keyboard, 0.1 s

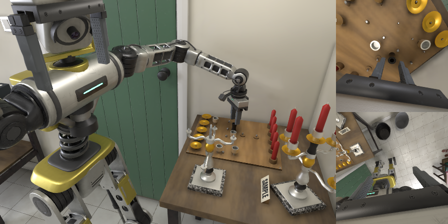R -143 116 349, 0 100 0, -46 0 -89, 110. L 291 585 938, 0 100 0, -20 0 98, 37. Base. Camera 648, -2 50 87, 100 3 0

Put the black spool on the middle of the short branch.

L> f9
